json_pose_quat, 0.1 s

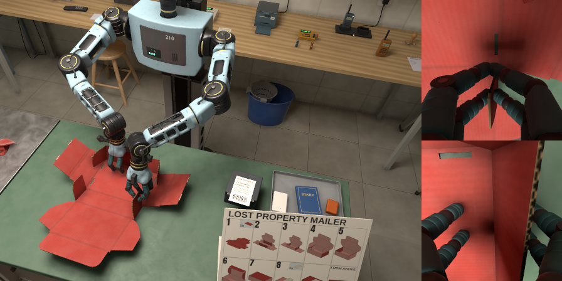R 484 -32 836, 2 0 -100, -100 -1 -2, 67, tips 19 -39 130, 19 44 131, -19 44 131, -19 -37 130. L 617 120 874, 25 3 -97, -1 100 2, 0, tips 19 3 130, 19 -7 131, -19 -5 130, -19 8 130. Base. Camera 1155 528 1882, -65 -19 -74, -33 94 5
{"right": {"position": [0.484, -0.032, 0.836], "rotation": [0.006, -0.709, 0.705, -0.005], "gripper": 0.067, "thumb": [0.019, -0.039, 0.130], "index": [0.019, 0.044, 0.131], "middle": [-0.019, 0.044, 0.131], "ring": [-0.019, -0.037, 0.130]}, "left": {"position": [0.617, 0.120, 0.874], "rotation": [0.127, -0.005, 0.992, 0.013], "gripper": 0.000, "thumb": [0.019, 0.003, 0.130], "index": [0.019, -0.007, 0.131], "middle": [-0.019, -0.005, 0.130], "ring": [-0.019, 0.008, 0.130]}, "base": [0.000, 0.000, 0.000]}

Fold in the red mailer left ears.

{"right": {"position": [0.484, -0.037, 0.832], "rotation": [-0.008, -0.710, 0.705, 0.012], "gripper": 0.073, "thumb": [0.018, -0.044, 0.131], "ring": [-0.019, -0.045, 0.131]}, "left": {"position": [0.597, 0.106, 0.868], "rotation": [0.105, -0.075, 0.989, 0.067], "thumb": [0.019, -0.021, 0.114], "index": [0.019, 0.028, 0.104], "middle": [-0.019, 0.028, 0.105], "ring": [-0.019, -0.027, 0.105]}}
